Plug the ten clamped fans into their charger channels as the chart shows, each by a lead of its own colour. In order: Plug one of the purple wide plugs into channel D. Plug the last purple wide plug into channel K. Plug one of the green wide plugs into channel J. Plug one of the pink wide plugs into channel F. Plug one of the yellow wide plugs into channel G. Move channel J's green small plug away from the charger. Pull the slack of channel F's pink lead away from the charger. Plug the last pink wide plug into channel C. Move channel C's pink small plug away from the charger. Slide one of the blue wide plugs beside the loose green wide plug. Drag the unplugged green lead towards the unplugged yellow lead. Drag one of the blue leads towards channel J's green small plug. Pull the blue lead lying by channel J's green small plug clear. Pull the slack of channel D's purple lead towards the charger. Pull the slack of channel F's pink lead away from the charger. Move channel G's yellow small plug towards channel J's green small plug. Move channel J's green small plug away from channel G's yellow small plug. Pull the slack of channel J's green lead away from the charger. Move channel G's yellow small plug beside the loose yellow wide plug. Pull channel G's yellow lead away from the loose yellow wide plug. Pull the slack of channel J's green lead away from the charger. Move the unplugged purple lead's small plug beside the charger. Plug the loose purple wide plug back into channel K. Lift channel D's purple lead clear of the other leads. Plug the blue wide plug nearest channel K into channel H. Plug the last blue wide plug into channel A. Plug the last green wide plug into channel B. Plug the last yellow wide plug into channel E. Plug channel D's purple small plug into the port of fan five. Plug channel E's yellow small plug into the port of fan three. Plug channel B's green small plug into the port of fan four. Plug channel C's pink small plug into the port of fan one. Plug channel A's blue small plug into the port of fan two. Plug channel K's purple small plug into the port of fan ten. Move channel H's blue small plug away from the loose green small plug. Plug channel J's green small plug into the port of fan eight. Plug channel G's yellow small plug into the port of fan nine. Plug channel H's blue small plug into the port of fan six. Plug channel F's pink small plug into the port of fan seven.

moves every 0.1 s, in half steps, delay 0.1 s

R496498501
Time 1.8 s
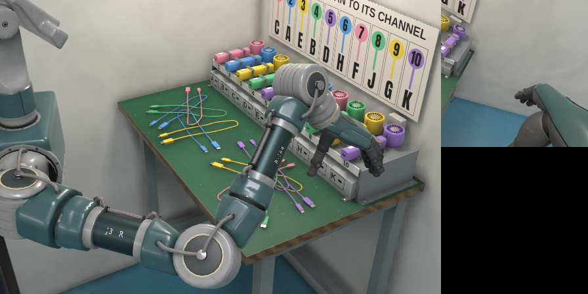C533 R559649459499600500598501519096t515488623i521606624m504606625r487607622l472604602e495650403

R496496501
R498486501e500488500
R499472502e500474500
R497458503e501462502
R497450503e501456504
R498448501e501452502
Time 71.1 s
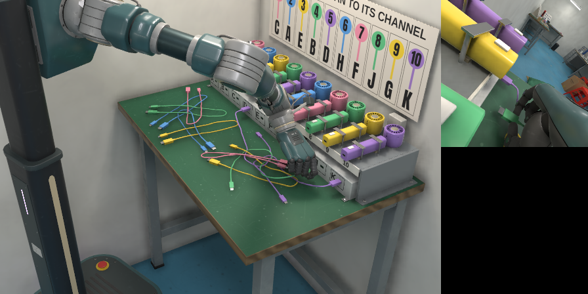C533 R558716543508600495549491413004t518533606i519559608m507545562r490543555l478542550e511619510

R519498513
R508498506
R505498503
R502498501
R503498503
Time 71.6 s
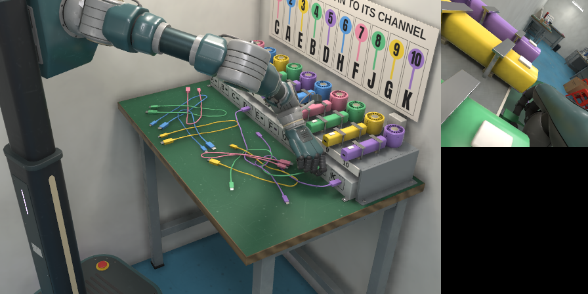C533 R563716546508600495550492414004t518533606i519559608m507545562r490543555l478542550e512620514

hold
R501498504t501509497i501490494m500500501r500500501
R503498503t502511495i502488492
R503498503t502513494i503487491
R503498503t502515493i503485490
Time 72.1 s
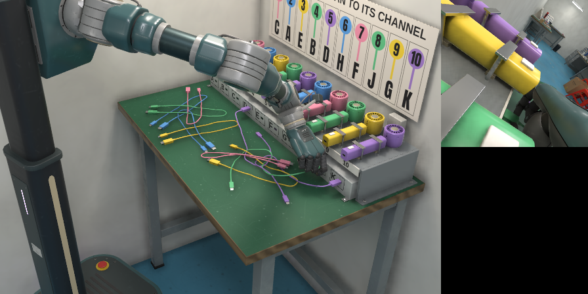C533 R564716546508600495550491414004t518533606i519559608m507545563r490543556l478542551e512620515

Rt502517492i503484489
Rt503519490i504482487
hold
R501498502501500498500
R501498504505500494500t503518491
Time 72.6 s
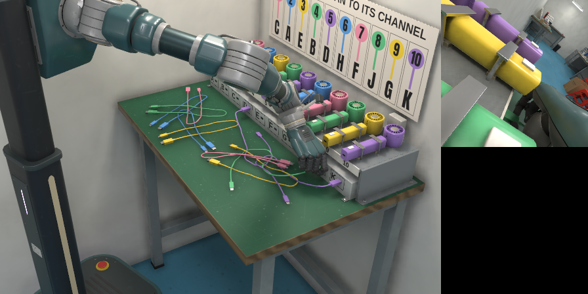C533 R564716546508600495550491414003t518534606i519559607m507545563r490543556l478542551e512620515

R501498504508498491500
R503498503512498492500
R505498503515498493500
R506496506509500489500
R505496511502500485500
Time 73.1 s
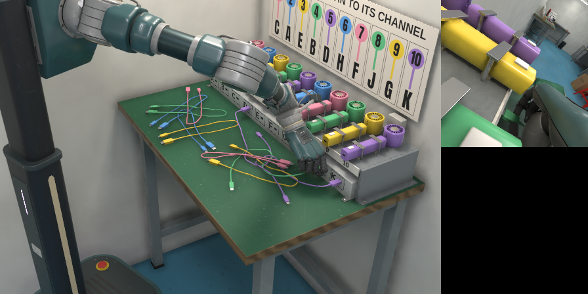C533 R565716547513599502550495414003t517534606i519559607m507545563r490543556l478542551e511619512

R507498510494500487500
R511496509493498492500
R511496509499498496500
R510496512507500502500
R512496511512500505500
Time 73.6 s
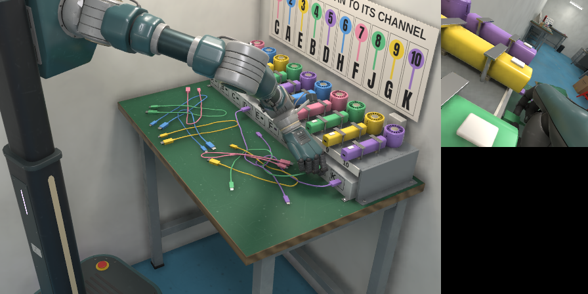C533 R566716547521598500550489414003t516534606i519559608m507545563r490543556l478542551e511620513

R513494509510500505500
R514496510504500501500
R512496513497500497500
R510496512
R507496508498498499500t506518489i504482488
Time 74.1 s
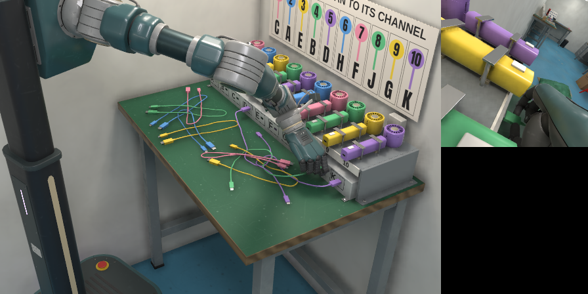C533 R566716547519598503549493413003t514534606i519559608m507545563r490543556l478542551e511620512

hold
R504498507
R505498509502500499500
hold
hold
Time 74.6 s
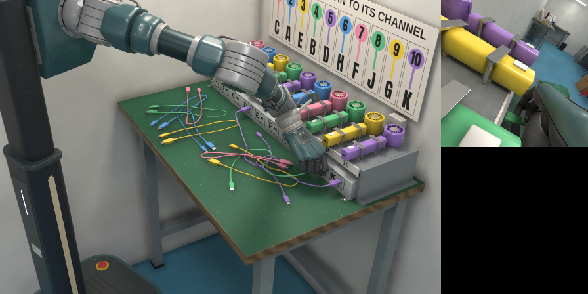C533 R566716547520598502550492414003t514534605i518559608m507545563r490543556l478542551e511620512

R503498510
R502498512500500500500
R505498511494500495500
R507498510490500495500e510502526
R508498512498500499500e507496517
R508496514510500505500e499496496
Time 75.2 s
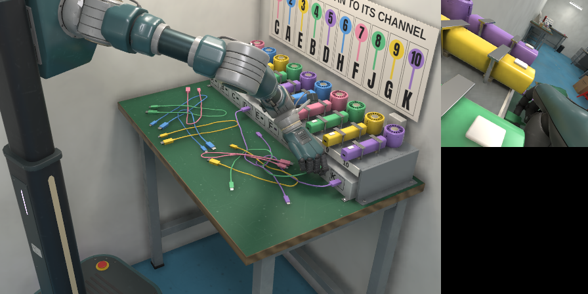C533 R566716547522598498549487414003t514535605i518559608m507545563r490543556l478542551e512621514

R512496511517500507500e496492487
R514496510517498507500e496492487
R514496512507498502500
R512498513495500497500
R507496510492500494500
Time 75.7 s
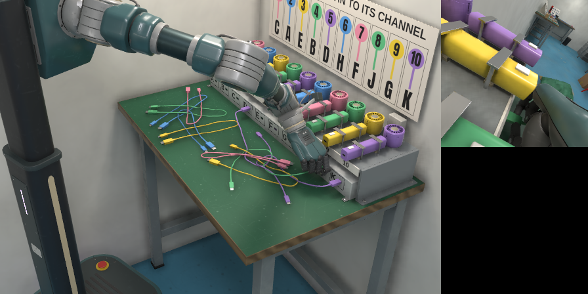C533 R567716548518598506550497413002t514535605i518559607m507545563r490543556l478542551e512619512

R506496506
hold
R506496506
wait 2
Rt503509496i502490495
Rt499500500i500499500
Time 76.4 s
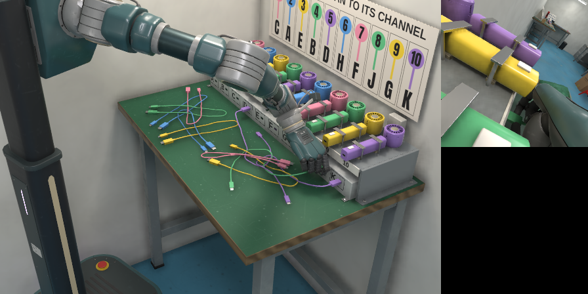C533 R567716548520598502549492413002t514535605i518559607m507545563r490543556l478542551e512620514

Rt500499500i500501500
Rt501498500
Rt501497501i500501499
Rt501497501i500501499
Rt500496499i500503499
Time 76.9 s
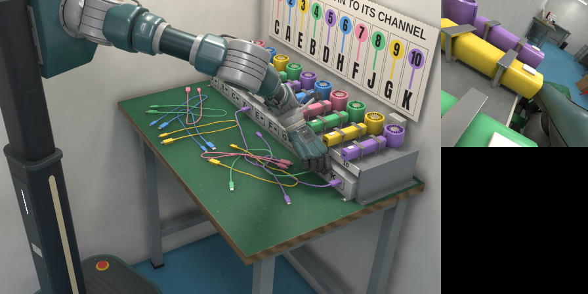C533 R569716549520598503550492414006t514533605i518562608m507545563r490543556l478542551e512620514

Rt500498499
hold
Rt502500501i500501501m500499505r500498503l500499503
R490488495m500498507r500499503
R479470486t502499501m500498507r500498506l501498506
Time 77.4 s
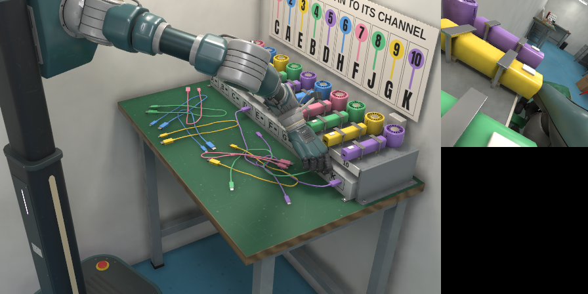C533 R568716549520598503550492414011t514529605i518565607m507545564r490543557l478541551e512620514

R465462488500508500500t502499500m499500506r500499503l501499503
R454470501502520501500t501499500
R451484519504530501500m500500503r500500502l500500502
R454492527504536501500
R456498526504538501500m500500501r500500502
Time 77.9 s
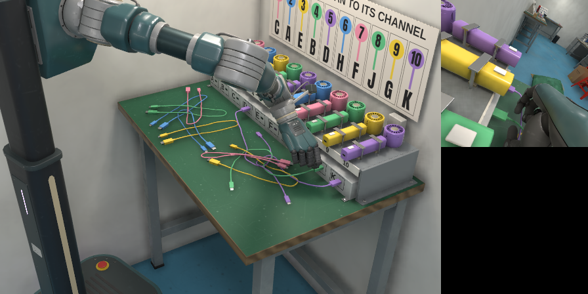C533 R560709548520598502539494408011t517528606i518565608m506544573r490541562l479540556e511617510

R455498524504538501500r500500502l500500502
R455498524504536501500
R456496526504536501500
R456498526504536501500r500499501l501500501
R454500527504538501500
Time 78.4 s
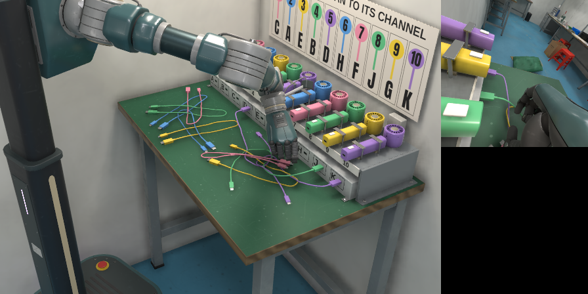C533 R550709554520598500510498401011t517528606i518565608m506544574r490541565l478539559e513620516

R450516530504534499500
R443542534504528499500
R450548528502520499500e505524536
R471528515
hold
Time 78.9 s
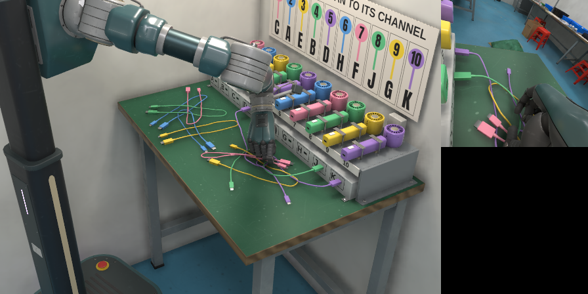C533 R537716562520598497480501402011t517528606i518565608m506544574r490540566l479539560e514626524

hold
hold
R518502503501488502500
R535506506501478502500
R546510507500472500500
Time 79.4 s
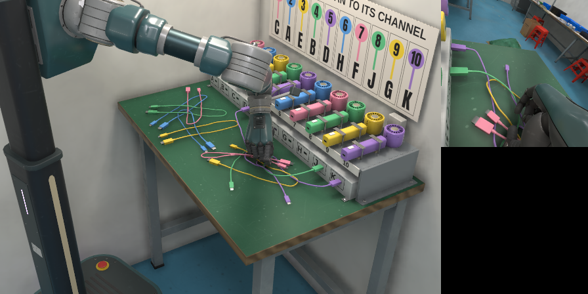C533 R537717563520598497482501402011t517528606i518565608m506544574r490540566l479539560e514626525

R545510509501472498500
R544510508501472498500
R542510506500474500500
R528512504500482500500
R515516502
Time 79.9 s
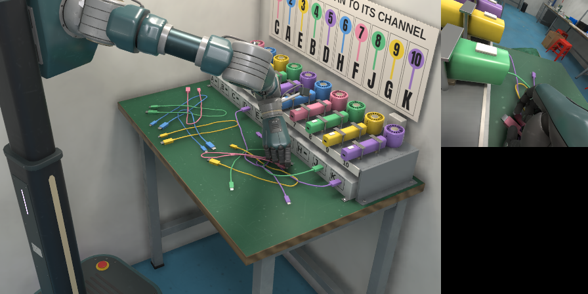C533 R549720565519598502506501400011t517528606i518565608m506544574r490540566l479539560e515626528

R502516499
R496514499
R490508501500504500500
R486502502500508500500
R483500505500514500500i499501500
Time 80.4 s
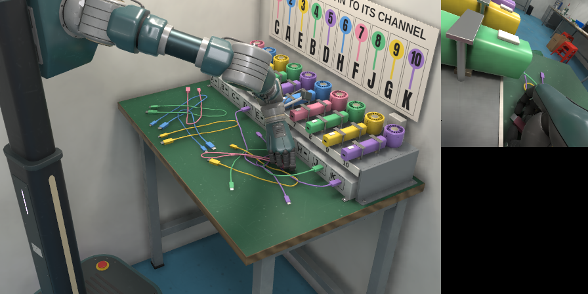C533 R551724566520598503508501400011t517528606i518565607m506544574r490540566l479539560e515628529

R483500505500516500500
R481500506500518500500i499501501
R481500506502518499500
R482504503500516500500
R486508502500512500500
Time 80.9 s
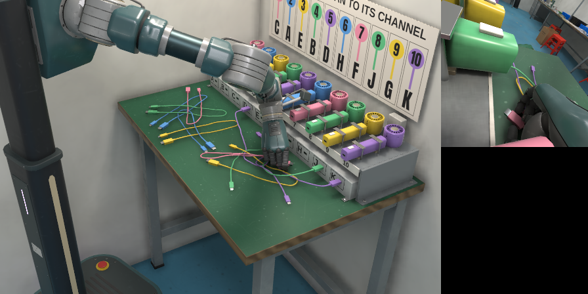C533 R548724567520598501496501400011t517528606i517566607m506544574r490540566l479539560e515629531

hold
Rt500500501
Rr500500501
Ri499501502
hold
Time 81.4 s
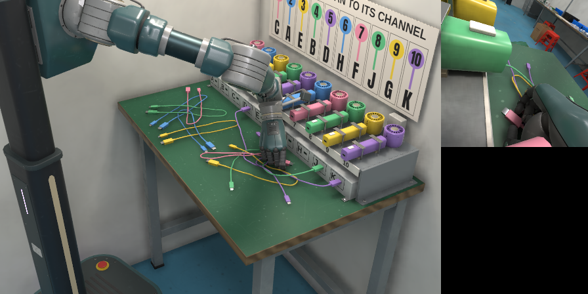C533 R547724567520598499490501401011t517529606i518565607m506544574r490540566l479539560e515630532

hold
Ri499502502
hold
Rt500499501r500501500
hold
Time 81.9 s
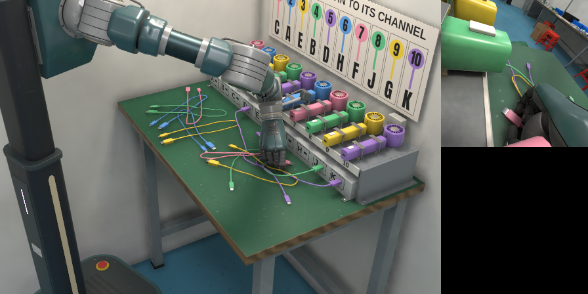C533 R547724567520598499490501401010t517529606i518565607m506544574r490540566l479539560e515630532

R494502500
R494492500
R492490500500502500500
R492492502i499502501
R493496504i500500499r500499500
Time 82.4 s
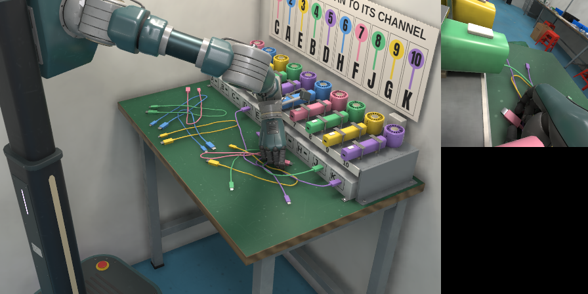C533 R546723567520598499489501401012t518528607i517567609m506544574r490541566l479539560e515629531

R493498504i500499499
R495504504t500500499
R496512501i500499499
R498512501i500499499
R496508501i500499500
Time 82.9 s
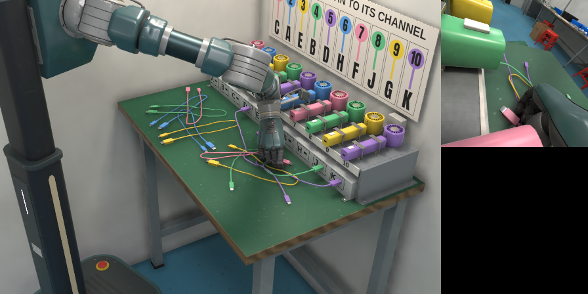C533 R545723568520598499489501401012t518528606i517566608m506544574r490540566l479539560e515630532

hold
Rt500503499i500497499m500500499r500501499l500500499
Rt500505499i501495499m500500497r500500497l500500497
R496502499t500506499
R496492501i501495499m500500497r500500497l501500497
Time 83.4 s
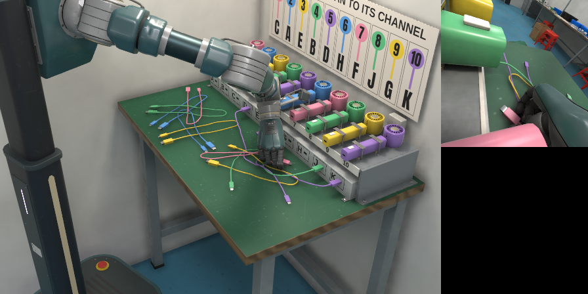C533 R545724568520598499489501401010t518530605i518566607m506544573r490540565l479539559e515630533

R499488502m500500497r500500497l501501497
R499490504t500497501i500501501m500500497r500500497
R499496502t500498501i499501501m500500497r500501498l500501498
R499500502m501500500r500501500l500500501
R501506502m500500502r500501502
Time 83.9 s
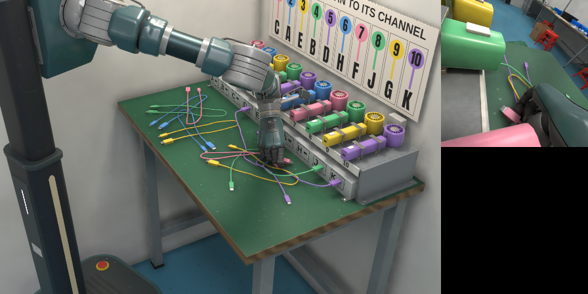C533 R545722568520598499489501401008t518531606i518563607m506544568r490540560l479540555e515629532

R498512501t500497501i500502501m500500506r500500503
R498514499t500497500i500503501l500500502
R496512499t500498500i499504502m500500502r499500502
Rm500500502r499500502l500500502
Ri498505503r500500502
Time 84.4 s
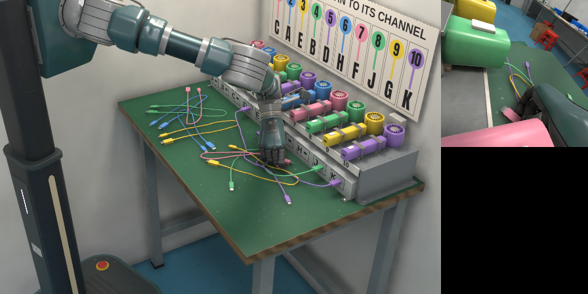C533 R546723569520598499489501401010t517529606i518563606m506543573r490541563l479540557e515630533

Rm500500502r500500502
R493508498502500499500l500499501
hold
Ri499504503
Rm500500499
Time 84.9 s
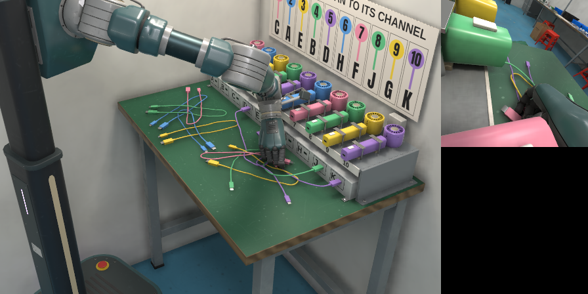C533 R546724569520598499489501401010t518529606i518565607m506543575r490541566l478539559e515630533

Ri498504503
Rt499503501i499499502
Rt500505501i500496501
hold
R493508498t500503500i501495500
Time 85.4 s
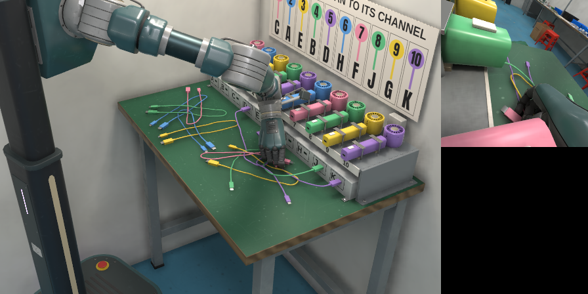C533 R546723569520598499489501401008t517531606i518564608m506543574r490541566l478539559e515630533

Rt500499500i500497500
Rt500506497i501492497m500500499r500500499l501500499
Rt501514492i502486492m500500497r500500497l501500497
Rt502520489i504481489m500500497
R495504504m500500497r500500497l501500497
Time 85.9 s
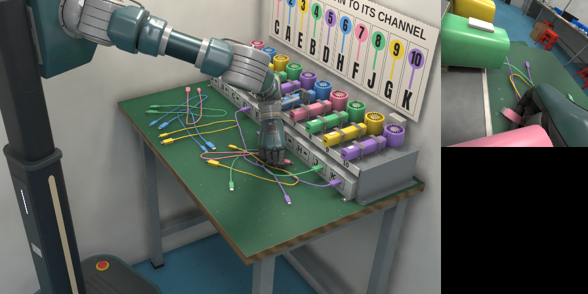C533 R546724568520598499489501401004t518533606i518561607m507543573r490541565l479539559e515630533

R495496504m500500497r500500497
R495488504m500500497l500500498
R494482502m500500497r500500497l500500498
R493472504502498499500t502515492i503483491m500500497l500501498
R477450520503490497500t502511495i503487494m500500497r500501497l500501498
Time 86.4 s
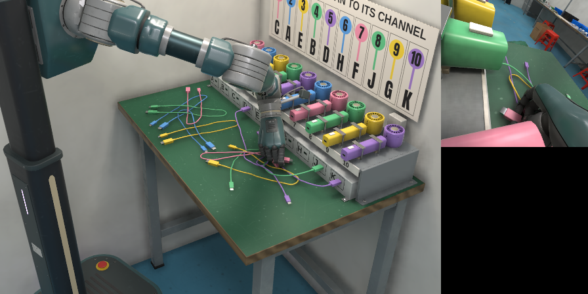C533 R546722569520598499489501401001t517536605i518560607m507543568r490540560l479539554e515629532

R462438532503482497500t501507497i501491496m500500497r500501497l500501498
R455452537505474496500m500500497l500501498
R462478532507468496500t502509495i500489494m500501498r500501498
R467494529509464495500t502512494i502487493l500501499
R469498528510464497500t501508496i501491495m500502499r499501499
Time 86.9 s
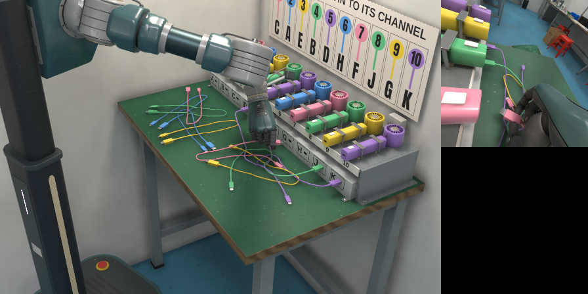C533 R538711576522597507507506400002t517535606i518560608m507544563r490541557l478541551e515625528

R468498526510464497500r499502499
R466500527510464497500
R463506530510464497500r500501500
R465512536508468498500e500504508
R475520543506476498500e504508526
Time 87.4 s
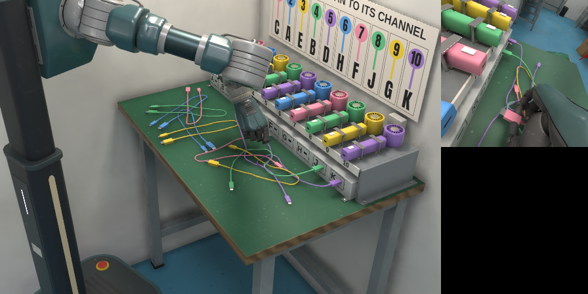C533 R531711583520596521535513407004t517534605i518560607m507546562r490543555l478542550e515625526

R486524544504486499500
R494516529
hold
R498498499
hold
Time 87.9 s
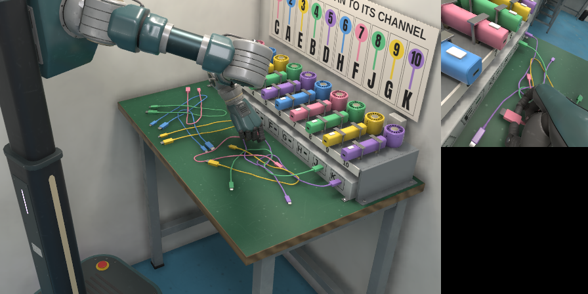C533 R527716592517595527549515414004t517534605i518560607m507546562r490543556l478542551e515627532

hold
Rt500508497i502490495
hold
R498500501491498497500
R498502501484498494500
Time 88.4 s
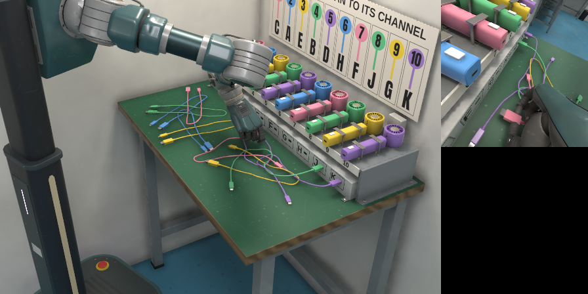C533 R527716592517595527549515414004t516534605i518560607m507546562r490543556l478542551e515627532

R499502502479496494500
R501502502482498495500
R498500501488498495500
hold
hold
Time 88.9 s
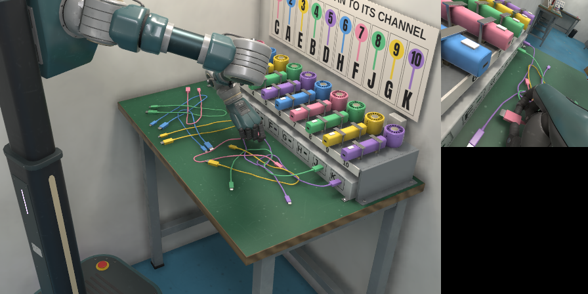C533 R527717592521597514551501414004t516534606i518560607m507546562r490543556l478542551e516629539

R498498501
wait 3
R498498501
hold
hold
R501500502
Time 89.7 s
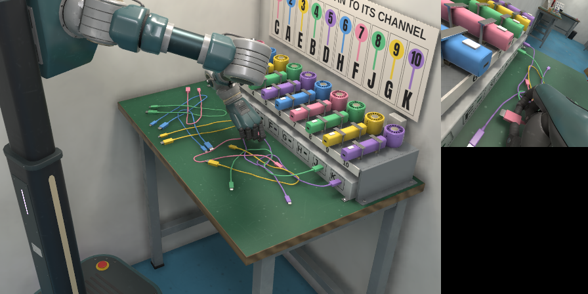C533 R528717592521597514551501414004t516534606i518560607m507546562r490543556l478542551e516629539

R511498509501502502500t500508496
R524498516502506501500
R531496520502508501500
R531498518502506501500
R526498515
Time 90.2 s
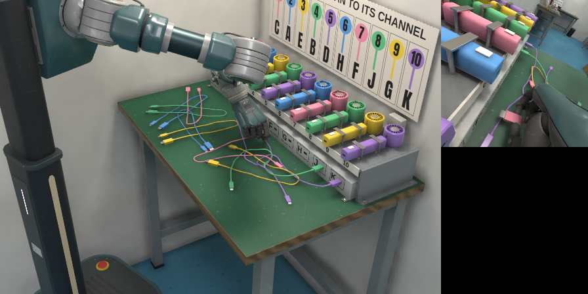C533 R532717594521597514548502412003t514534605i518560607m507546562r490543556l478542551e516629541

R516498510
R508498506
R505498503
R503498503
R503498503
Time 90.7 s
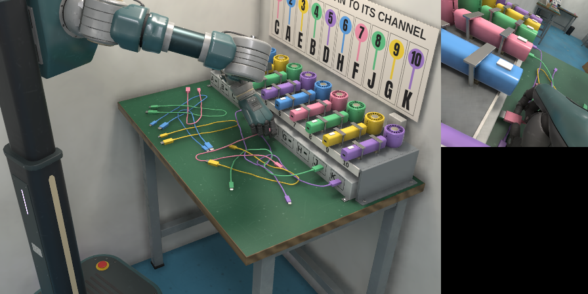C533 R537716597520597514547503412003t514534605i518560607m507546562r490543556l478542551e516629542

hold
R502498501
R503498503t502510496i502489494
Rt503512494i503487492
R503498503t504514493i503485491
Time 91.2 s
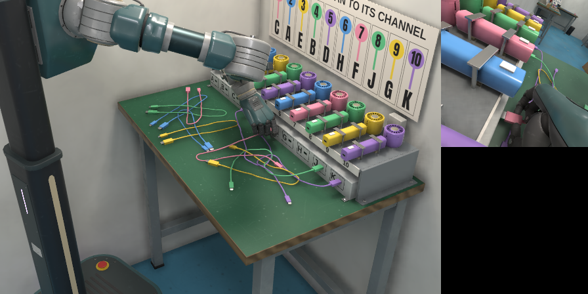C533 R537716597520597514547503412003t513535605i518560607m507546562r490543556l478542551e516629543

Rt504515492i501484490
R502498506t505517491i499484491
Rt507518490i501483490
hold
Ri504482489
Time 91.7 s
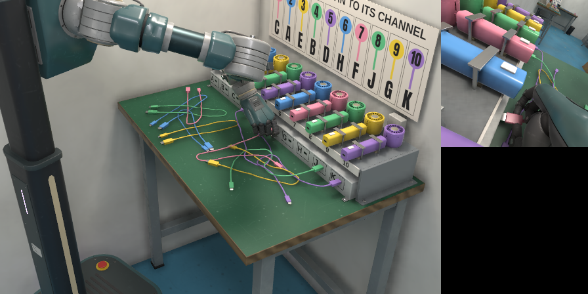C533 R538716597521597514547503412002t512535605i519559607m507546562r490543556l478542551e516629543

R499498502
R494498500
R486498494
R473500485
R460500477t505514492i503486492
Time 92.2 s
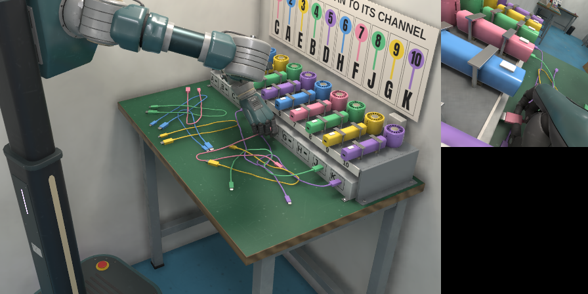C533 R537716598521597515547503412002t513535605i518559607m507546562r490543556l478542551e516629543

R449500469t504510495i502490495m500500499r500501499
R445498469t504507497i502492497
R463500480m500499500
R483500493i501491495
R496500499500502500500
